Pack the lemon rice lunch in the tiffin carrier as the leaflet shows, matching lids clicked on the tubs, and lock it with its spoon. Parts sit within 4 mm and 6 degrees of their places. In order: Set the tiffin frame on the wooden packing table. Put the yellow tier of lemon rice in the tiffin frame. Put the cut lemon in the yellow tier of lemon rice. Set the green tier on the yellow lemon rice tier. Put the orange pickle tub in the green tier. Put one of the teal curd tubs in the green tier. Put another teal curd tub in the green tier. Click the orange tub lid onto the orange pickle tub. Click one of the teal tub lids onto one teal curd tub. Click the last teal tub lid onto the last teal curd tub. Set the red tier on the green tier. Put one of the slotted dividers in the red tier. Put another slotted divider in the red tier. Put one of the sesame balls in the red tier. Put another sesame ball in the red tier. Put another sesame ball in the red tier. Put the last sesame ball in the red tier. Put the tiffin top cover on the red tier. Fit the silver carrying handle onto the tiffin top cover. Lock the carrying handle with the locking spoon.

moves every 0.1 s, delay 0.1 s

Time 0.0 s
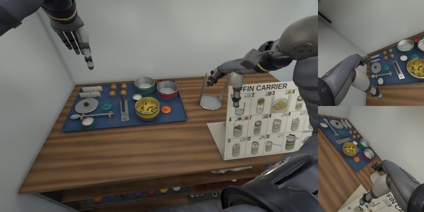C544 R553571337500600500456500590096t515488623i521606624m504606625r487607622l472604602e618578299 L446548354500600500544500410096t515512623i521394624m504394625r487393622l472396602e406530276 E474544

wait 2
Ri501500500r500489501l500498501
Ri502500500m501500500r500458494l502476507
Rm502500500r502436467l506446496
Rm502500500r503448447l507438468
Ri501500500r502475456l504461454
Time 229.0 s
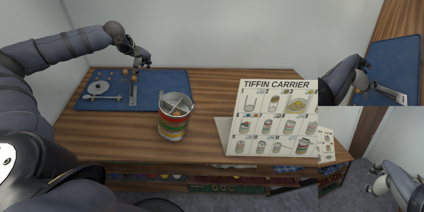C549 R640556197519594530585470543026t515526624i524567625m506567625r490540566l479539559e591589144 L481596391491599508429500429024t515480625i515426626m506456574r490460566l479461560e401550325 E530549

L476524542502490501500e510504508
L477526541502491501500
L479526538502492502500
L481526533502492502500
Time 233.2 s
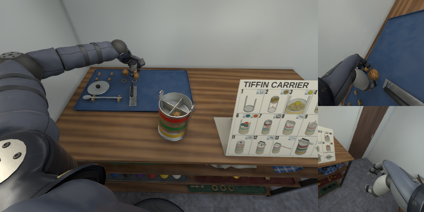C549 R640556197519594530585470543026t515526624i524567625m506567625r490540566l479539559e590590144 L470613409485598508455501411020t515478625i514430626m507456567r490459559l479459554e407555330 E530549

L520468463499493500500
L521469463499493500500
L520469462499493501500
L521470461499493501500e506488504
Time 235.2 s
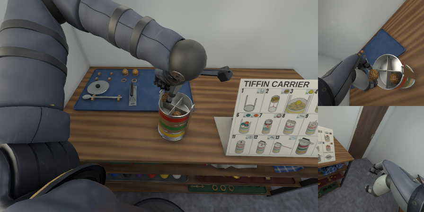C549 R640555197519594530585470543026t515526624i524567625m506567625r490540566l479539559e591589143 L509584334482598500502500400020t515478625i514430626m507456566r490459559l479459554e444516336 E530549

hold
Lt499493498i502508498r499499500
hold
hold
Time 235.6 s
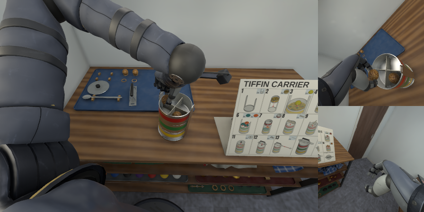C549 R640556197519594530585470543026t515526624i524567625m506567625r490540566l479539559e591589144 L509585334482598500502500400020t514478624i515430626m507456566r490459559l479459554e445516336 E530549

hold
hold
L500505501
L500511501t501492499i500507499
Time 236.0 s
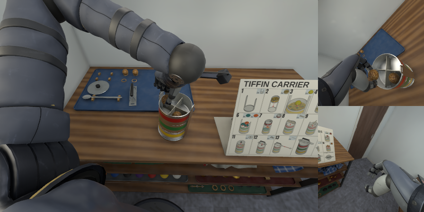C549 R640556197519594530585470543026t515526624i524567625m506567625r490540566l479539559e591589144 L509586334482598500502500400020t513478624i516430625m507456566r490458559l479459554e445516336 E530549

L500515501
L500517500
L500515500
L499511500
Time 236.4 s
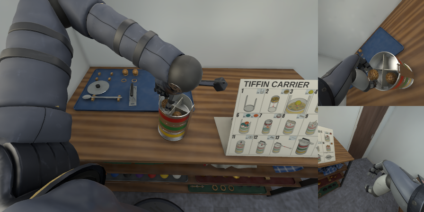C549 R640556197519594530585470543026t515526624i524567625m506567625r490540566l479539559e591589143 L509592334482598500502500400020t513478624i515430626m507456566r490458559l479459554e447519338 E530549

hold
L500501500
Lt502492499
hold
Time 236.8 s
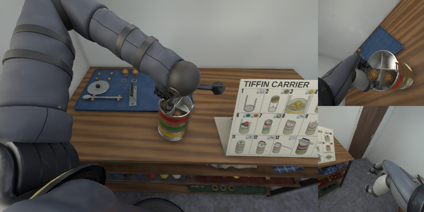C549 R640556197519594530585470543026t515526624i524567625m506567625r490540566l479539559e591589144 L509594334482598500502500400020t514478624i515430626m507456566r490458559l479459554e447520339 E530549

Lt502494499i501506499
Lt499498500i500502500
Lt499501500i500499500
Lt499502500i500498500
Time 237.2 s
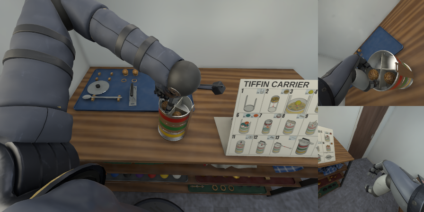C549 R640556197519594530585470543026t515526624i524567625m506567625r490540566l479539559e591589144 L509594334482598500502500400021t514478624i515429626m507456566r490458559l479459554e447520339 E530549

Lt499503500i500497500
Lt500502500
Lt500501500m500500503r500500502l500501502
Lt501499500m500500505r500501505l500502503
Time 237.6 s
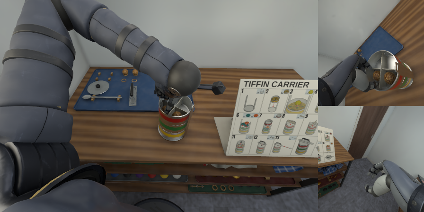C549 R640556197519594530585470543026t515526624i524567625m506567625r490540566l479539559e591589144 L509594334482598500502500400025t513481624i515426626m507456567r490458559l479459554e447520339 E530549

Lm500500506
Lm500500505r500501504l501501503
Lt501500500m500500502r500500502
Lm500500502r500500502
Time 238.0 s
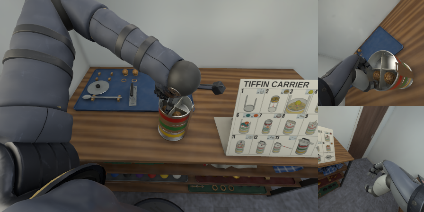C549 R640556197519594530585470543026t515526624i524567625m506567625r490540566l479539559e591589144 L509594334482598500502500400024t515480624i515426626m507457574r490460565l479461558e447520339 E530549

Ll500500502
L500499500
L500493500
L500483500
L499471500
L498463502e487482489
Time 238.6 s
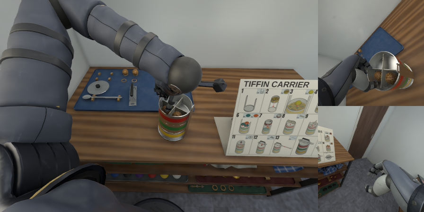C549 R640556197519594530585470543026t515526624i524567625m506567625r490540566l479539559e591589143 L509590334482598500502500400024t515480624i515426626m507457574r490460566l478461560e446519338 E530549

L494464510500500499500
L488472519500499499500
L480486532500499499500
L474499542500499498500
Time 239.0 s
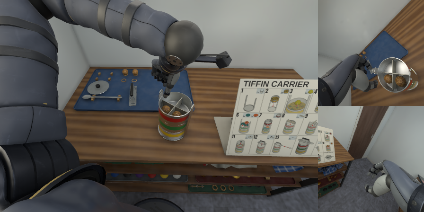C549 R640555197518594530585470543026t515526624i524567625m506567625r490540566l479539559e591589144 L505575340484599500502500400024t515480624i515426626m507457574r490460566l478461560e433515334 E530549

L472509547500499498500
L472515547500499498500e464521495
L472518546501499498500
L473519544501499497500
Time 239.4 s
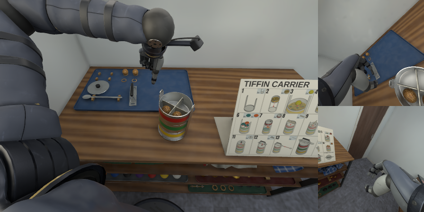C549 R640555197519594530585470543026t515526624i524567625m506567625r490540566l479539559e591589143 L495578357486599499504499400024t515480624i515426626m507457574r490460566l478461560e422523332 E530549

L473522544501498497500
L473523545
L474523544501499498500
L474523544501499498500e489512496
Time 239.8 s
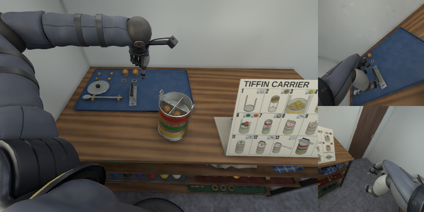C549 R640555197519594530585470543026t515526624i524567625m506567625r490540566l479539559e591589144 L483587377490599499506499400024t515480624i515426626m507457574r490460566l478461560e412533330 E530549

L474523544501499498500
L475523544501499497500
L475524543501499497500
L474524544501498498500
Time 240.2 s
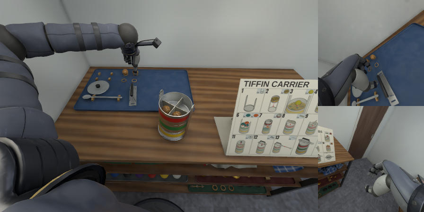C549 R640555197519594530585470543026t515526624i524567625m506567625r490540566l479539559e591589144 L471599398493600499507499400024t515480624i515426626m507457574r490460566l478461560e408539330 E530549

L474523544501498498500e507506506
L475522544501499497500
L475522544501499497500
L476522544501499497500
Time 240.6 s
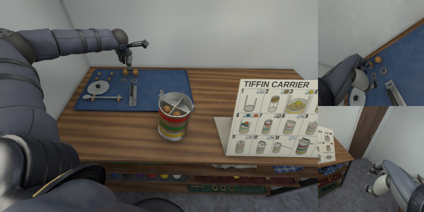C549 R640556197519594530585470543026t515526624i524567625m506567625r490540566l479539559e591589144 L460608414496600499509499400024t515480624i515426626m507457574r490460566l478461560e411542332 E530549

L477519542
L480516538501499498500
L486511529
L491507521
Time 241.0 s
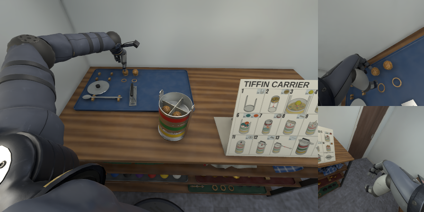C549 R640556197519594530585470543026t515526624i524567625m506567625r490540566l479539559e591589143 L449617433499600499511499401024t515480624i515426626m507457574r490460566l478461560e421549338 E530549

L497503511501500499500
hold
L501500500
hold
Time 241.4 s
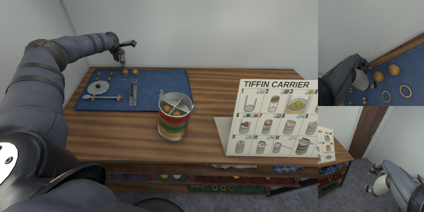C549 R640556197519594530585470543026t515526624i524567625m506567625r490540566l479539559e591589143 L447618437500600499511499401024t515480624i515426626m507457574r490460566l478461560e423551339 E530549

hold
hold
L500507500t500505500i500496500
L500514500e505503502
L501518501t500504500
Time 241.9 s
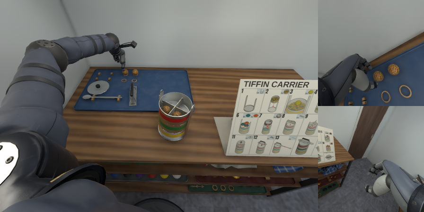C549 R640556197519594530585470543026t515526624i524567625m506567625r490540566l479539559e591589144 L447621437500600500511500401029t515483625i515423626m507457574r490460566l478461560e424551340 E530549

L500518501
L500516500
L500511500
hold
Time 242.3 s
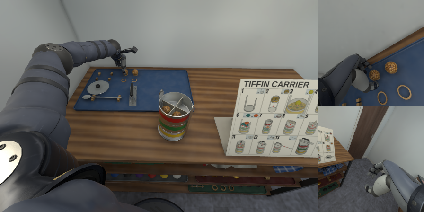C549 R640555197519594530585470543026t515526624i524567625m506567625r490540566l479539559e591589143 L447628437500600500511500401030t515485624i515422626m507457574r490460566l478461560e426554340 E530549

hold
L500500499
hold
hold
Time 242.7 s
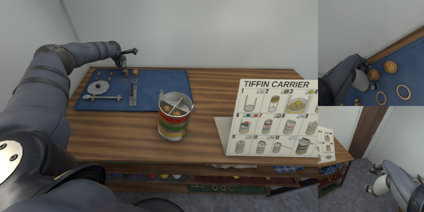C549 R640555197519594530585470543026t515526624i524567625m506567625r490540566l479539559e591589144 L447628437500600500511500401030t515485624i515422626m507457574r490460566l478461560e426554340 E530549

Lt500494500i500506500
hold
Lt500494500i500507500
Lt500495500i500508500
Lt500496500i500508500
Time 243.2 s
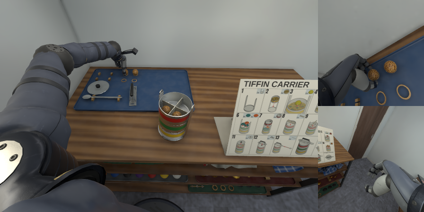C549 R640555197519594530585470543026t515526624i524567625m506567625r490540566l479539559e591589144 L447628437500600500511500401022t515479625i515428626m507457574r490460566l478461560e426554340 E530549

Lt500499500i500505499
L500500500t500495499i501508498m500500498r500500498l501500498
Lm500500497r500500497
Lt500493498l501500497
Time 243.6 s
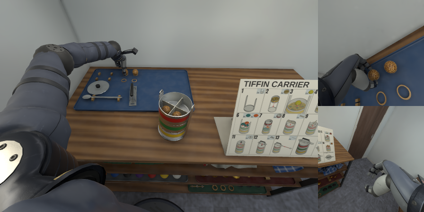C549 R640555197519594530585470543026t515526624i524567625m506567625r490540566l479539559e591589144 L447628437500600500511500401021t515479625i515430626m507456574r490460565l479461559e426554340 E530549

Lt501493499m500500497r500500497l501500497
Lt501494499m500500497r500500497
Lm500500497l500499498
L500499500m500500497r500499498
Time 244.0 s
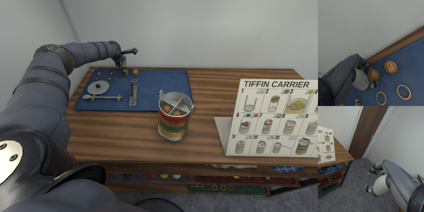C549 R640555197519594530585470543026t515526624i524567625m506567625r490540566l479539559e591589144 L447628437500600500511500401020t515479624i515430626m507456570r490460562l479461556e426554340 E530549

L500493500
L501484498t500494499m500499498r500499498l500499499
L506474492
L512467485
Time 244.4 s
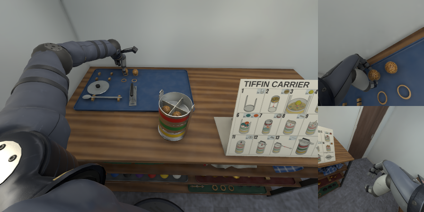C549 R640555197519594530585470543026t515526624i524567625m506567625r490540566l479539559e591589143 L447625437500600500511500401021t515479624i515430626m507456567r490459560l479460554e425553340 E530549

L518465476500499500500e480477489
L524467468e480478488
L528470464e482482488
L530474462e486486490
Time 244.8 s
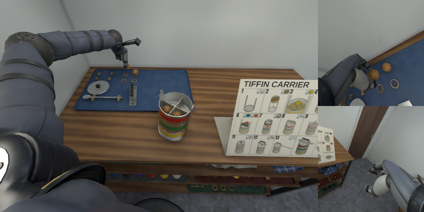C549 R640556197519594530585470543026t515526624i524567625m506567625r490540566l479539559e591589144 L455611428500600500512500401021t515479624i515430626m507455566r490459559l478459554e417544336 E530549

L530477461e490488492
L531479460
L532481460499499500500
L532482459
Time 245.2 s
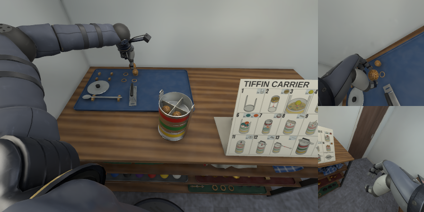C549 R640555197519594530585470543026t515526624i524567625m506567625r490540566l479539559e591589144 L468600411500600501512501401021t515479624i515430626m507455566r490459559l478459554e411539332 E530549

L532484459
L532484459e506488501
L533485459e511485503
L533486458e515486505
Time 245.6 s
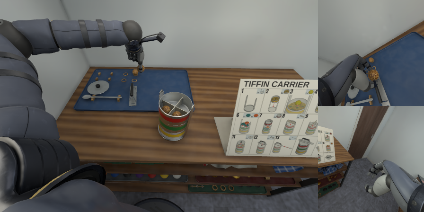C549 R640555197519594529585470543026t515526624i524567625m506567625r490540566l479539559e591589143 L483592391500600501513501401021t515479624i515430626m507455566r490459559l478459554e414533332 E530549

L533488458e519486506
L533488458499499500500
L533489458
L533490458
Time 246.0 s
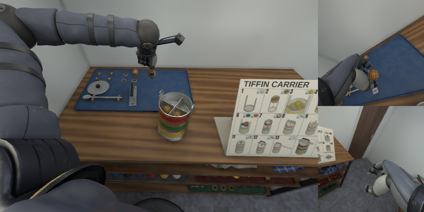C549 R640555197519594530585470543026t515526624i524567625m506567625r490540566l479539559e591589144 L497587373500600500514500401021t515479624i515430626m507455566r490459559l478459554e422527334 E530549

L533491458e532482506
L533492458e536479504
L533493458
L533495458499499500500
